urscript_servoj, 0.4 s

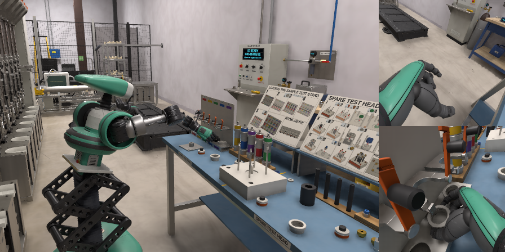R joints 121 14 -124 65 -123 79 -10, 777 -191 843, 74 -4 -67, -6 -100 -1, 36, tips 15 11 124, 16 79 125, 6 45 63, -10 43 56, -22 42 51. L joints 8 63 27 127 49 -68 90, 564 376 920, 57 -47 -68, -63 -77 1, 52, tips 15 -1 124, 15 -92 125, 6 -44 74, -10 -40 66, -21 -39 60. Torso joints 119. Base. Camera -507 -1544 1407, 60 76 -25, 79 -62 0
servoj([2.1079, 0.2478, -2.1630, 1.1403, -2.1466, 1.3854, -0.1665]) # right
rq_move(159) # right
set_thumb([0.015, 0.011, 0.124]) # right
set_index([0.016, 0.079, 0.125]) # right
set_middle([0.006, 0.045, 0.063]) # right
set_ring([-0.010, 0.043, 0.056]) # right
set_little([-0.022, 0.042, 0.051]) # right
servoj([0.1345, 1.0995, 0.4765, 2.2104, 0.8512, -1.1805, 1.5788]) # left
rq_move(118) # left
set_thumb([0.015, -0.001, 0.124]) # left
set_index([0.015, -0.092, 0.125]) # left
set_middle([0.006, -0.044, 0.074]) # left
set_ring([-0.010, -0.040, 0.066]) # left
set_little([-0.021, -0.039, 0.060]) # left
set_torso([0.119])
set_base([0.000, 0.000, 0.0000])

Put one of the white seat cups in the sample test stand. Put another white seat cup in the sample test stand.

servoj([2.1056, 0.2470, -2.1630, 1.1376, -2.1455, 1.3833, -0.1670]) # right
rq_move(142) # right
set_thumb([0.015, 0.005, 0.124]) # right
set_index([0.015, 0.086, 0.125]) # right
set_middle([0.006, 0.044, 0.065]) # right
set_ring([-0.011, 0.043, 0.057]) # right
set_little([-0.021, 0.041, 0.052]) # right
servoj([0.1359, 1.1010, 0.4750, 2.2099, 0.8514, -1.1804, 1.5799]) # left
rq_move(117) # left
set_base([0.000, 0.000, 0.0001])
